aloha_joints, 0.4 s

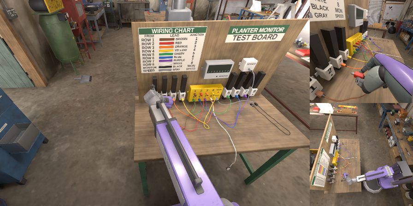R joints -6 89 96 -45 -71 121, 734 -59 1033, 54 -4 -84, -10 -100 -2, 0, tips 17 38 121, 16 62 122, 7 33 70, -8 29 64, -17 31 57. Torso joints 705. Base. Camera 38 155 1692, 73 -14 -67, -19 -98 0
[-0.105, 1.554, 0.096, -0.778, -1.245, 2.114, 0.00, 0.017, 0.038, 0.121, 0.016, 0.062, 0.122, 0.007, 0.033, 0.070, -0.008, 0.029, 0.064, -0.017, 0.031, 0.057, 0.705, 0.000, 0.000, 0.000]

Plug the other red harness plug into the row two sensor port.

[-0.094, 1.485, 0.138, -0.834, -1.206, 2.172, 0.00, 0.021, 0.069, 0.103, 0.022, 0.029, 0.108, 0.007, 0.033, 0.070, -0.008, 0.029, 0.063, -0.016, 0.031, 0.058, 0.705, 0.000, 0.000, 0.000]
